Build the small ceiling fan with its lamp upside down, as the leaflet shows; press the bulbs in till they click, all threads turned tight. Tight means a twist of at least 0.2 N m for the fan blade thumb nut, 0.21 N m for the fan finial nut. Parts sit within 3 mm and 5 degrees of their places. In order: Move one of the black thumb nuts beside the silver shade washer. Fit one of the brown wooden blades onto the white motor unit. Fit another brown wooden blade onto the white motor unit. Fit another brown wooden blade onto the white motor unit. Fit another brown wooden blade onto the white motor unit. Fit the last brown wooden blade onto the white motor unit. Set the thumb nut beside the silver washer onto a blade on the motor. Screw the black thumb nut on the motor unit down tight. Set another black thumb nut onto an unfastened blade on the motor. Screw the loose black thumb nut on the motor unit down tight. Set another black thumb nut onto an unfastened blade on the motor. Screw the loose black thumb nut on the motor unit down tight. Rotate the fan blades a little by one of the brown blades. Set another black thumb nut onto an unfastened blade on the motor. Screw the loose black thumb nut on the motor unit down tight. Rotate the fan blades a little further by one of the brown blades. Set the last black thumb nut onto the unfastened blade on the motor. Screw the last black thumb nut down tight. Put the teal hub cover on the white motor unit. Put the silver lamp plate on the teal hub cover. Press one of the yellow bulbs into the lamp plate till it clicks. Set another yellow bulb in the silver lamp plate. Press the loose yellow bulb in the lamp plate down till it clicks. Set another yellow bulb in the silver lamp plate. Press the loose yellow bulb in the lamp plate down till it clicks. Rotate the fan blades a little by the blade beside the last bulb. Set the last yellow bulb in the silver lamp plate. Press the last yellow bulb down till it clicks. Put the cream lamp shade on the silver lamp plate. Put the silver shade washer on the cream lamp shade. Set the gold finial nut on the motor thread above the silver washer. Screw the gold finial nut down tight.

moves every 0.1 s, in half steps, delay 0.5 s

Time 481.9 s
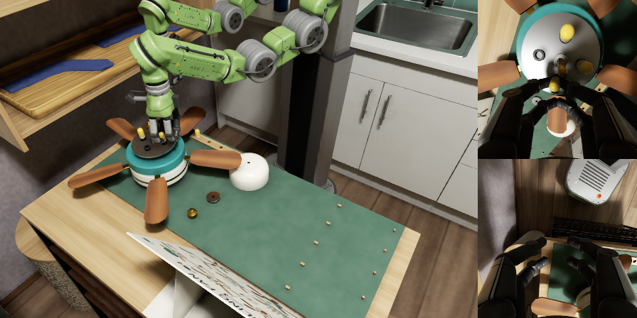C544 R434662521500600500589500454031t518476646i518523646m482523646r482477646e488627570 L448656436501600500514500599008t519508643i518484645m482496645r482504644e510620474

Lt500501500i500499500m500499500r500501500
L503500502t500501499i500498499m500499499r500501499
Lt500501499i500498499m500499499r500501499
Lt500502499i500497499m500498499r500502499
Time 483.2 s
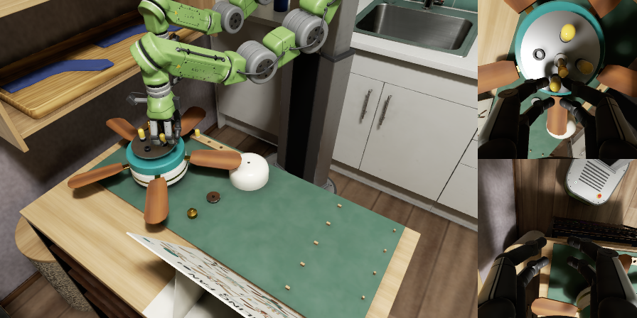C544 R434662521500600500589500454031t518476646i518523646m482523646r482477646e488627570 L448657436500600500514500599020t519515645i518479646m482487645r482514645e510621474

L578496496501568498500t500503500m500497500
L591508499501582498500
L594516501501594498500
L586522507501598498500
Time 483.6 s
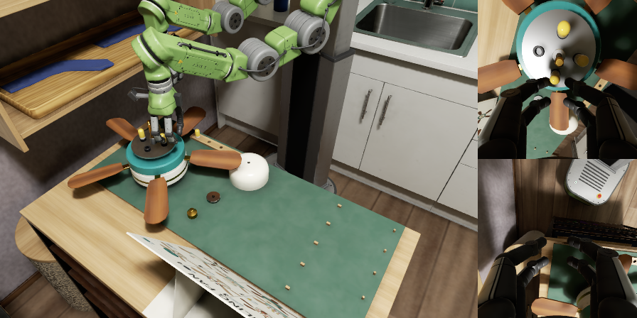C544 R434663521501600500589500454031t518476646i518523646m482523646r482477646e488627570 L451654436500600500522500598022t519519646i518481647m482482646r482518647e511619474

L573522514501598498500
L563522520499598497500
L554522526499598497500
L541522533501596498500
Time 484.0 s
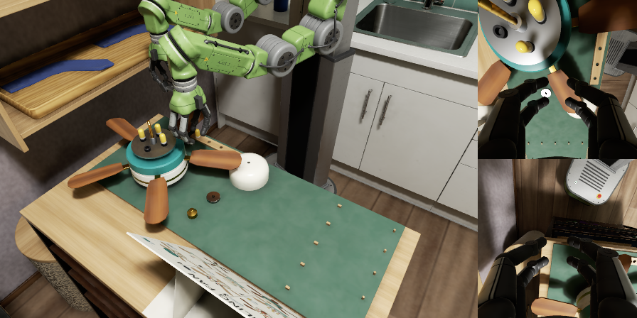C544 R435662521501600500589500454031t518476646i518523646m482523646r482477646e488627570 L467654436499600500568501573028t519522646i518478647m482478647r482522647e524619478

L530522540501596498500
L517522547499598497500e526514531
L507522552499598497500e521518528
Re498498499 L496522560501598498500e516516525
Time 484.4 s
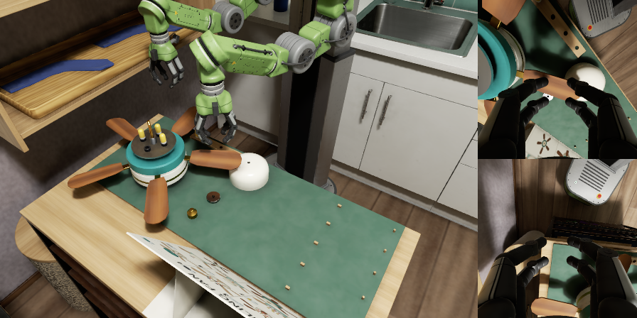C544 R435662521501600500589500454031t518476646i518523646m482523646r482477646e488627569 L482658439500600499600500508028t519522646i518478647m482478647r482522647e538620485

Re500496500 L486520565503598499500e512514523
L474522573501598498500
L462520578500596500500
L457522579502590501500
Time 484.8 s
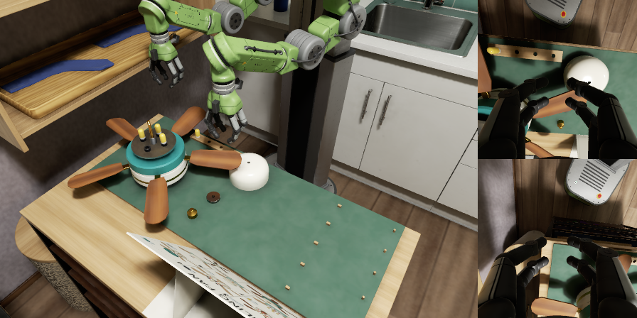C544 R435662521500600500589500454031t518476646i518523646m482523646r482477646e488627569 L488663447500600499580499440028t519522646i518478647m482478647r482522647e546622492

L456526574502582501500
L463530561502566501500
L471530546502546501500
L483524525501526503500
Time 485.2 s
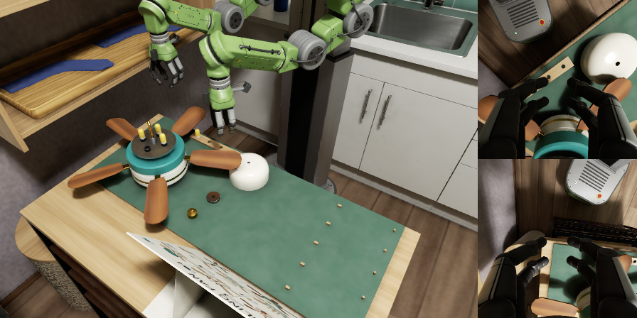C544 R435662521500600500589500454031t518476646i518523646m482523646r482477646e488627570 L483668462501600499520499402028t519522646i518478647m482478647r482522647e549625497

L494518510
L501510503500502500500
hold
hold
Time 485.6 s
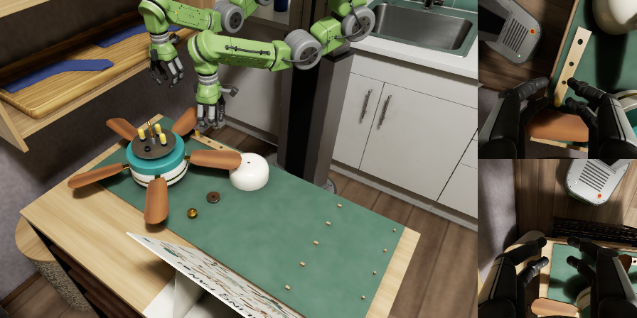C544 R434662521500600500589500454031t518476646i518523646m482523646r482477646e488627570 L475674476501600500465500406028t519522646i518478647m482478647r482522647e546626500

hold
hold
hold
L502502501
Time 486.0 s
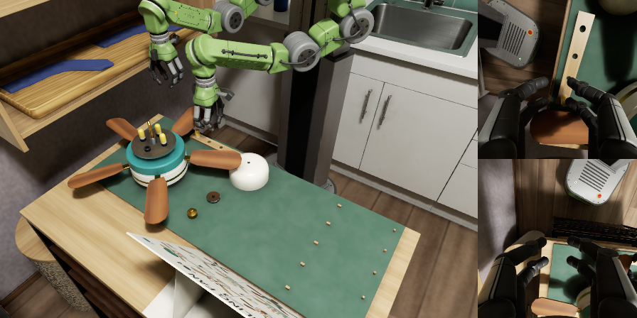C544 R435662521500600500589500454031t518476646i518523646m482523646r482477646e488627570 L473677479501600500457500410028t519522646i518478647m482478647r482522647e545628501

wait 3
L496498502
L489498507
L480498511501498503500
L476498514501494503500
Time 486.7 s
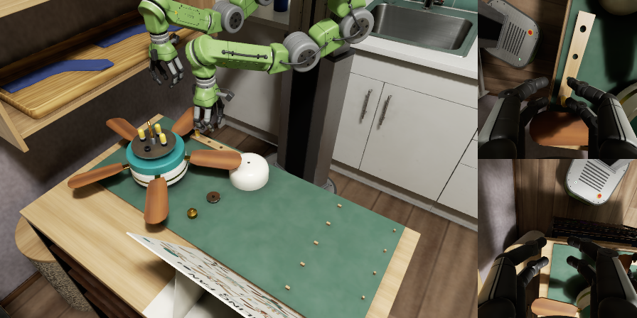C544 R434662521500600500589500454031t518476646i518523646m482523646r482477646e488627570 L473678479501600500457500410028t519522646i518478647m482478647r482522647e545628501

L472498516502492501500
L470498520500490500500
L471498518500490500500
L479498513500492500500r500503501
L486498508m500502500
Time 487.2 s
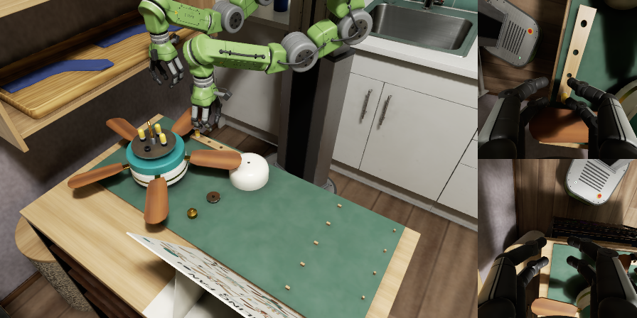C544 R435662521500600500589500454031t518476646i518523646m482523646r482477646e488627570 L470678480500600500458500409028t519522646i518478647m482478647r482522647e544628500

Lr500504501
Lr500505501
hold
L498498499m500502499r500505501
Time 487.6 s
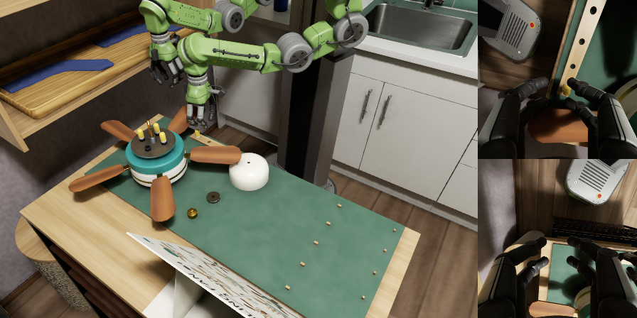C544 R435662521500600500589500454031t518476646i518523646m482523646r482477646e488627569 L466678483500600500465500406028t519522646i518478647m482477647r482519646e539628500

L509498496r500505501
L518498492r500505501
L516492496500500500500r500504500
L510484499t500498500i500503500m500503500r500497500
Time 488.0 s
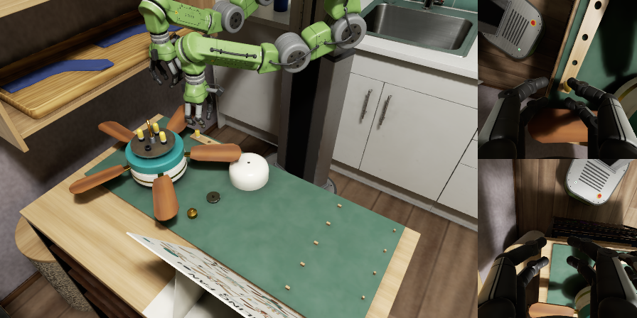C544 R435662521500600500589500454031t518476646i518523646m482523646r482477646e488627569 L464678484500600500467500406028t519522646i518478647m482477647r482520646e538628500

L504472500t500496499i500508498m500506499r500491498
L503468499t500482493i500527488m500525489r500471488
L500478493500502500500t500499500i500502499m500501500r500497499
L496496486i500493503m500494503r500505502
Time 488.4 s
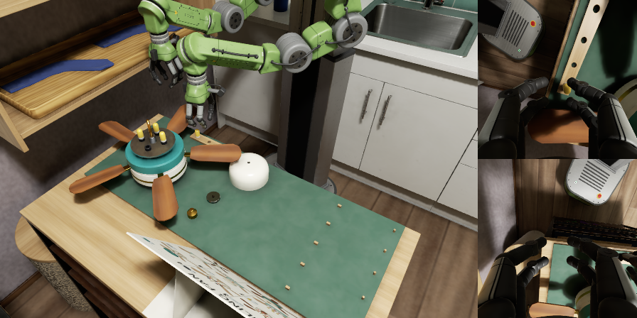C544 R434663521501600500589500454031t518476646i518523646m482523646r482477646e488627569 L466678483500600500467500406028t519522646i518478647m482479646r482524647e540629500

L497518482500502500500m500488505e494496494
Re498498499 L495532481500504500500e494506494
L497532485r500502501
L499524490i500499500
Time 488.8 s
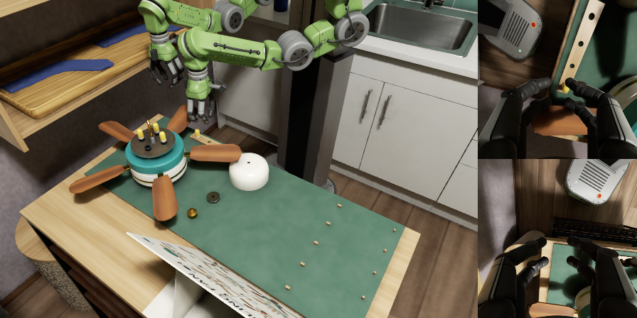C544 R434662521500600500589500454031t518476646i518523646m482523646r482477646e488627570 L467673483500600500467500406011t519516645i518488644m482487644r482514644e540626500

L500510496
hold
hold
hold
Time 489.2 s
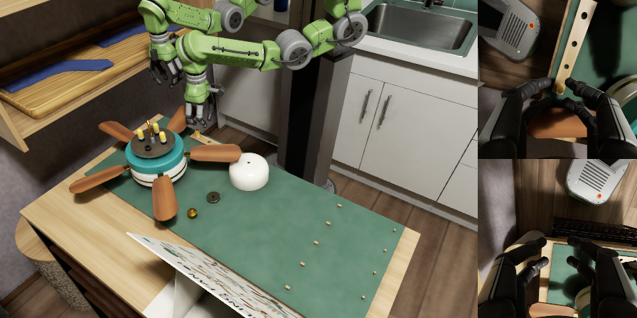C544 R434662521501600500589500454031t518476646i518523646m482523646r482477646e488627570 L466676479500600500465500406021t519519646i518482647m482482646r482518646e539626499

L502504501
L501512503
L501522503
L501530503
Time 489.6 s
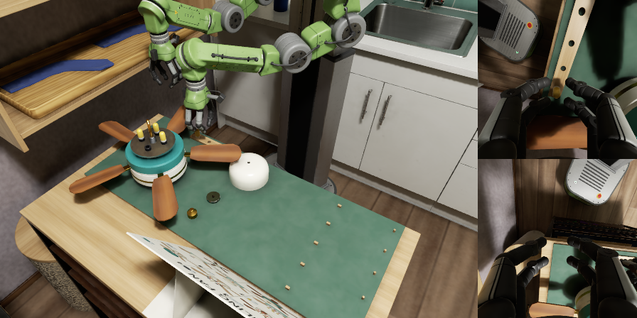C544 R434662521500600500589500454031t518476646i518523646m482523646r482477646e488627570 L465679477500600500465500407022t519519646i518481647m482481646r482519647e539628499

L502528501
L502520501
L502510501
hold
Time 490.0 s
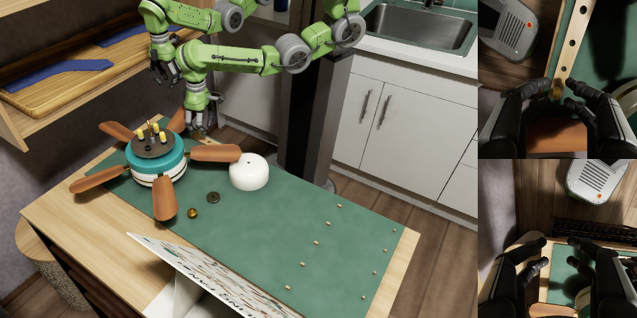C544 R434662521500600500589500454031t518476646i518523646m482523646r482477646e488627570 L465681478500600500464500407022t519519646i518481647m482481646r482519647e539628499

hold
Lt500498500i500503500m500502500r500497500
Lt500496500i500505500m500504500r500495500
Li500505500m500504500r500495500
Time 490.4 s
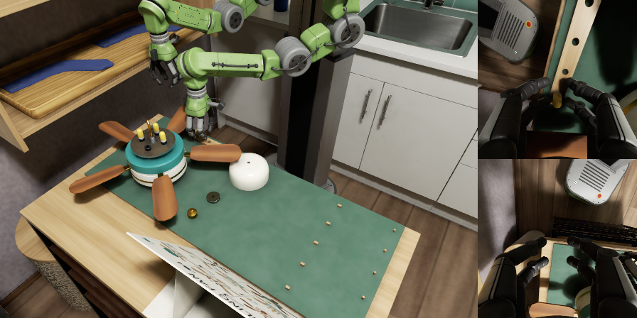C544 R434662521500600500589500454031t518476646i518523646m482523646r482477646e488627570 L465687478500600500465500406022t519519646i518481647m482481646r482519647e539631499

Lt500496500i500505500m500504500r500495500
Lt500496500i500505500m500505500r500495500
Lt500496501i500505500m500499500r500499500
Lt500496501i500505500m500499500
Lt500495500i500506500r500500499
Lt500494500i500506500
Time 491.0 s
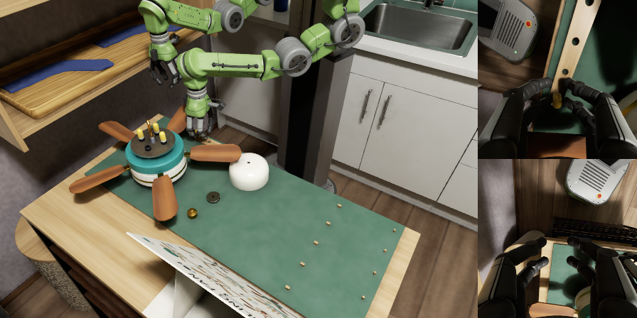C544 R434662521500600500589500454031t518476646i518523646m482523646r482477646e488627570 L465687478500600500465500407016t519517646i518484647m482484646r482516647e539631499

Lt500494500
Lt500497498i500505497m500507498r500493498
Lt500497497i500506496m500508497r500492497
Lt500499498i500504497m500506498r500494498
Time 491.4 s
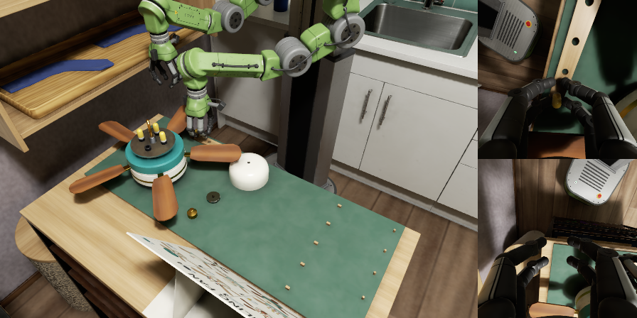C544 R434662521500600500589500454031t518476646i518523646m482523646r482477646e488627570 L465687478500600500465500407005t519511647i518490647m482484647r482514647e539631499

hold
hold
L502492501
L502484501
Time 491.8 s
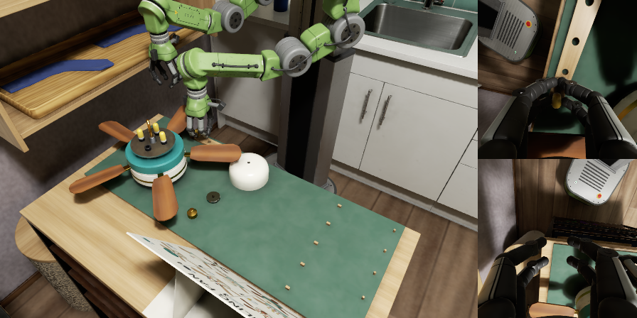C544 R434662521500600500589500454031t518476646i518523646m482523646r482477646e488627570 L465687478500600500465500407000t519507647i518494647m482484647r482514647e539631499

L502472497
L504458493
L513448482
L522444466
L530446443
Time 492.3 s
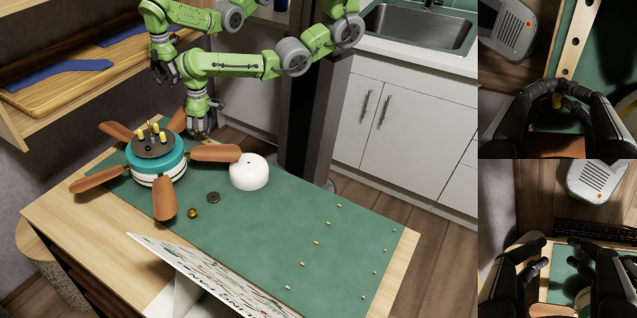C544 R434662521500600500589500454031t518476646i518523646m482523646r482477646e488627570 L465686478500600500465500406000t519507646i518494646m482485647r482513646e539631499

L537450427
L536454417498502499500
L533454410498504499500e492474470
L522452409498516499500e481476461
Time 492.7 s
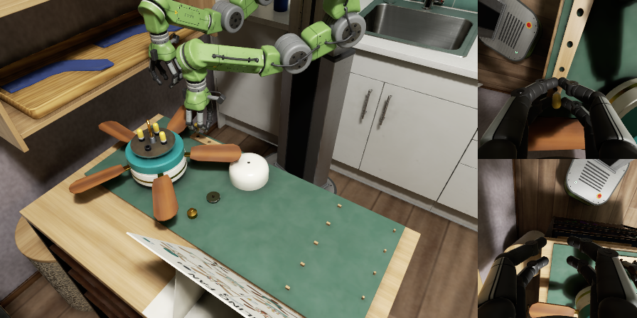C544 R434662521501600500589500454031t518476646i518523646m482523646r482477646e488627570 L466678476499600500465500406000t519507646i518494646m482485647r482513646e539628498

L510452409498530499500e471470454
L491454412498550499500
L472456417498566499500
L449462432500578500500
